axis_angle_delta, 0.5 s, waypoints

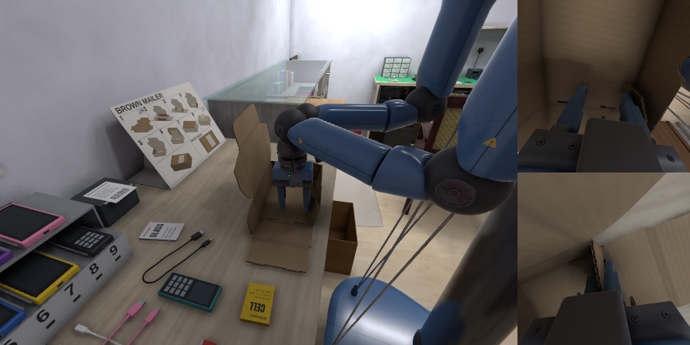R 460 -107 838, 28 -5 -96, -9 -100 3, 7. L 382 57 856, -8 -1 -100, -99 -15 8, 52. Base. Camera 266 567 1266, 34 -79 -51, -93 -37 -3

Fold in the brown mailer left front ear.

right position: 0.0 0.0 -0.6; rotation: 0.40 -0.90 -0.19 1.8; gripper: 0.0
left position: 0.0 -0.1 -0.1; rotation: -0.38 0.66 0.65 0.7; gripper: 5.2
base: 0.0 0.0 0.0
